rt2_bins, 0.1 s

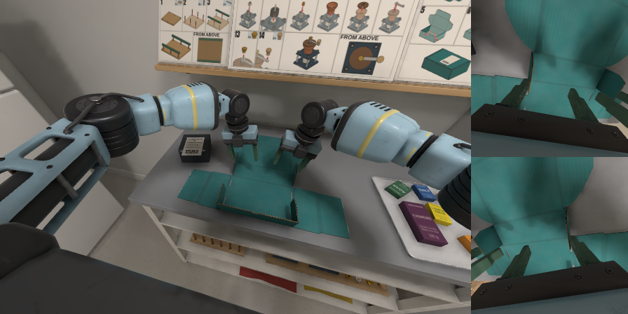R 609 -61 92, 1 19 -98, -1 -98 -19, 77. L 611 95 92, 0 -19 -98, -1 -98 19, 77. Base. Head 14 44. Camera 167 19 516, 70 17 -69, 24 -97 0

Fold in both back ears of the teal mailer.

0 128 130 124 132 128 129 138 127 126 124 124 128 128 138 128 128 128 128 128
